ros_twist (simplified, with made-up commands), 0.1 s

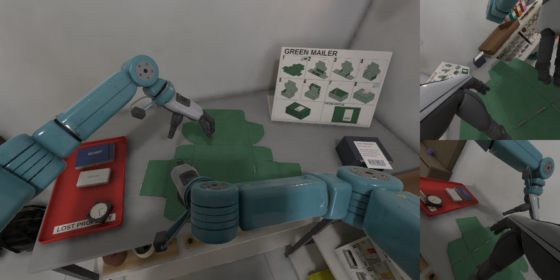R 353 60 977, 12 6 -99, 91 40 14, 96, tips 15 -12 123, 21 106 124, 4 106 125. L 533 58 1000, 0 2 -100, -6 100 2, 96, tips 15 12 123, 21 -106 124, 4 -106 125. Base. Head 0 48. Camera 126 0 1427, 67 0 -74, 0 -100 0

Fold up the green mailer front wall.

right_twist: {linear: {x: -0.001, y: -0.002, z: -0.118}, angular: {x: 0.01, y: 0.04, z: 0.00}}
right_gripper: {position: 0.096}
right_thumb: {thumb_x: 0.000, thumb_y: 0.000, thumb_z: 0.000}
right_index: {index_x: 0.000, index_y: 0.000, index_z: 0.000}
right_middle: {middle_x: 0.000, middle_y: 0.000, middle_z: 0.000}
left_twist: {linear: {x: -0.003, y: -0.005, z: -0.109}, angular: {x: 0.00, y: 0.00, z: 0.00}}
left_gripper: {position: 0.096}
left_thumb: {thumb_x: 0.000, thumb_y: 0.000, thumb_z: 0.000}
left_index: {index_x: 0.000, index_y: 0.000, index_z: 0.000}
left_middle: {middle_x: 0.000, middle_y: 0.000, middle_z: 0.000}
cmd_vel: {linear: {x: 0.000, y: 0.000}, angular: {z: 0.00}}
head: {pan: 0.00, tilt: 0.00}
